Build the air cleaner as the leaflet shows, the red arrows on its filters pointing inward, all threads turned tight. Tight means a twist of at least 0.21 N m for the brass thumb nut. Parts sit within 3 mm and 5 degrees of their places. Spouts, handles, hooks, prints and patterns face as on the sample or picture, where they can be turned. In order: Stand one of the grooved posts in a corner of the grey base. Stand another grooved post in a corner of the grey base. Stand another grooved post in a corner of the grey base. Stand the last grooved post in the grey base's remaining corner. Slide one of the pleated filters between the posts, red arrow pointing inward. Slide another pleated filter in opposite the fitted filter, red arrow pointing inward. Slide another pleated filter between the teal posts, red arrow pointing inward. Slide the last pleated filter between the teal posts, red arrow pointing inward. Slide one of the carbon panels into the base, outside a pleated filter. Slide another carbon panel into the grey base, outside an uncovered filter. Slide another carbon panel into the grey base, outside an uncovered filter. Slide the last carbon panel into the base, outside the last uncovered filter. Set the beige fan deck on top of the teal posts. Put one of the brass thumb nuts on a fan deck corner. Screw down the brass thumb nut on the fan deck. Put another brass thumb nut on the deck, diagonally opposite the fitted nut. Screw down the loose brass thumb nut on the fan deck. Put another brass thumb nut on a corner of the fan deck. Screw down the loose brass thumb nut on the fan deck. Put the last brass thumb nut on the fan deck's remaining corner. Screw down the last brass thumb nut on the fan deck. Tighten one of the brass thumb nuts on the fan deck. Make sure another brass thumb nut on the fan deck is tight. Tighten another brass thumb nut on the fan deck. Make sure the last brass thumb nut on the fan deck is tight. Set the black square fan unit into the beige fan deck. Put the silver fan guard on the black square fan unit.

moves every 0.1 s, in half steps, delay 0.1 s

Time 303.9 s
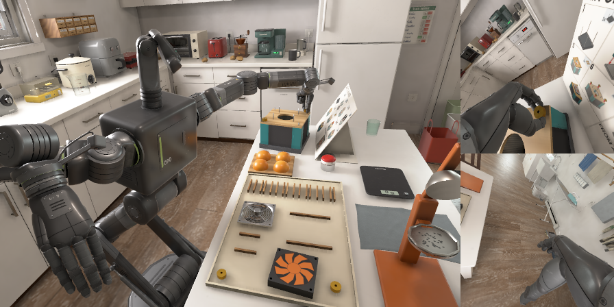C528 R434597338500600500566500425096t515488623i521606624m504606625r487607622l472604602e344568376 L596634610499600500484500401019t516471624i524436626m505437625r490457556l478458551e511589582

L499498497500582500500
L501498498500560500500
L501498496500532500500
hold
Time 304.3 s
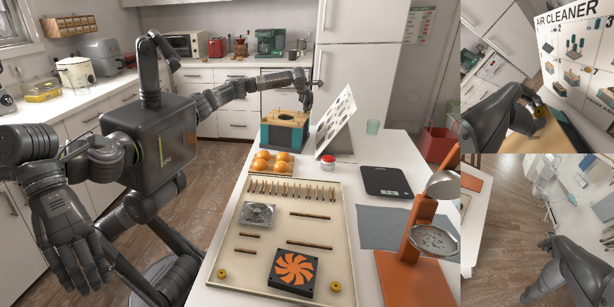C528 R434597339500600500566500425096t515488623i521606624m504606625r487607622l472604602e344568375 L596634610499600501437500423019t515471624i525437626m505437625r490457556l478458551e502595588

Lt499489497i498508497m501503499
hold
Lt500489497i498508498
hold
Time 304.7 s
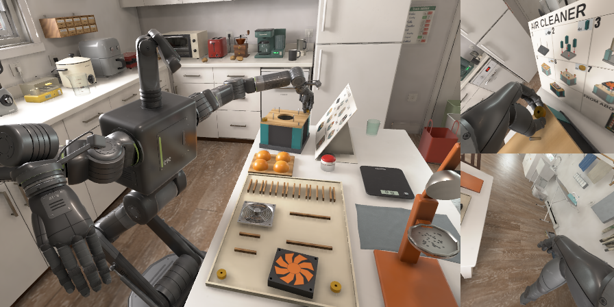C528 R434597339500600500566500425096t515488623i521606624m504606625r487607622l472604602e344568375 L596634610499600501436500423020t515471624i524437626m506436625r490457556l478458551e502595588

hold
Lt500495499i499504499m500502500
Lt500501500i500500499m500501500
Li500499500m500499500
Lt500501500i500498500m500498500
Lt500502500i500498500m500497500
L501498498t500503500i500497500m500497500
Lt500504500i500495500m500496500r500502504l500501501
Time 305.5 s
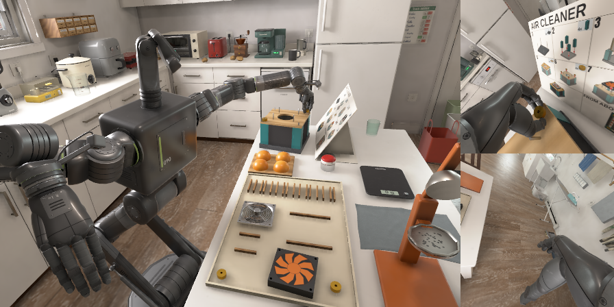C528 R434597338500600500566500425096t515488623i521606624m504606625r487607622l472604602e344568375 L596634610499600500436500423028t515475624i524432626m506432626r490457556l478458551e502595588

Lt500502500r500501503l501502505
Lr500502507l500501504
Li499500500l500501503
L499498508r500500504l500500502
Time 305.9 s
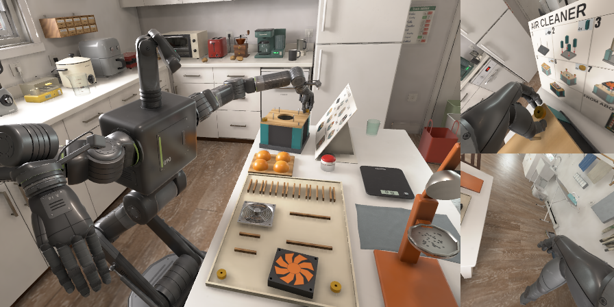C528 R434597339500600500566500425096t515488623i521606624m504606625r487607622l472604602e344568375 L596634610499600500436500423032t515477624i524429626m506430626r490459562l478460556e502595588

L497496529499502497500r500500502
L503496542r500500502l501500502
L516496543
L530496527r500500502l500500502
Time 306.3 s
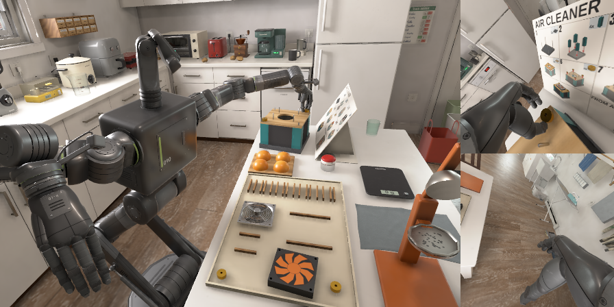C528 R434597338500600500566500425096t515488623i521606624m504606625r487607622l472604602e344568375 L597634618500600500436500423036t513481625i523430626m506430626r490459565l479460558e503594587

L540498507t502494499
L540498486t504494499l500500501
L533498466t506494500
L516498455t508499500
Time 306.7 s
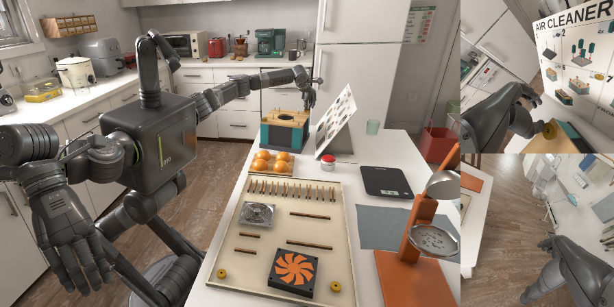C528 R434597339500600500566500425096t515488623i521606624m504606625r487607622l472604602e344568375 L603634617500600500436500424025t511470623i523430626m506430626r490459566l478460559e509590583

L493498452t508504501
L472498468t505508502
L460498487t501510502
L462500509t498505501
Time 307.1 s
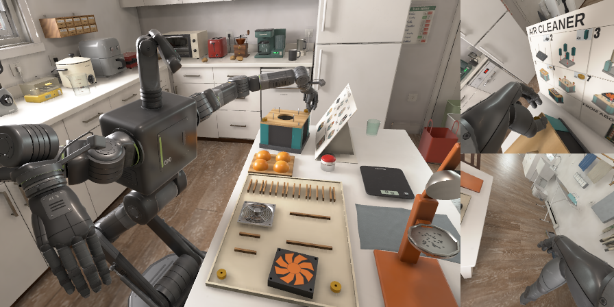C528 R434597338500600500566500425096t515488623i521606624m504606625r487607622l472604602e344568376 L600634611501600500435501424030t521474624i523430626m506430626r490459566l478460559e505593586

L470500527t494504500
L490500537t494501500
L511500539t493498500
L530500527t495494499
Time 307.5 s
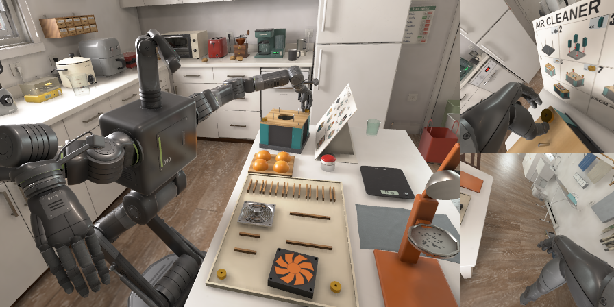C528 R434597338500600500566500425096t515488623i521606624m504606625r487607622l472604602e344568375 L596634617501600500436500423039t514484625i523430626m506430626r490459566l478460559e503594587

L542498508t498492499
L540498486t502491499
L532498467t505492500
L515498456t508497500
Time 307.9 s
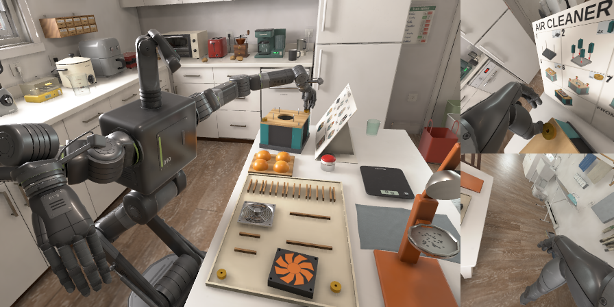C528 R434597339500600500566500425096t515488623i521606624m504606625r487607622l472604602e344568375 L603634617500600500436500423026t508471623i523430626m506430626r490459566l478460559e509590584

L495498453t509503501
L473498466t508509502
L458498486t504513503
L458500509t499513502e466528517
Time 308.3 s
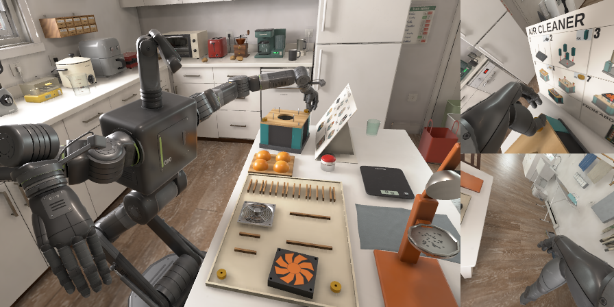C528 R434597338500600500566500425096t515488623i521606624m504606625r487607622l472604602e344568376 L600634611501600500435501424026t521471623i523430626m506430626r490459566l478460559e505593586

L468502526t496511502e477524510
L487502538t493506501
L509500538t493500500
L528500528t493495499
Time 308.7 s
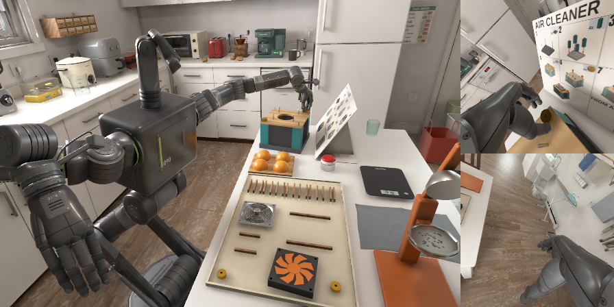C528 R434597338500600500566500425096t515488623i521606624m504606625r487607622l472604602e344568376 L597634617501600500436500423042t516487625i523430626m506430626r490459566l478460559e503595587

L539500509t496491499
L541498488t500490499
L532498467t505489499
L518498455t510492500
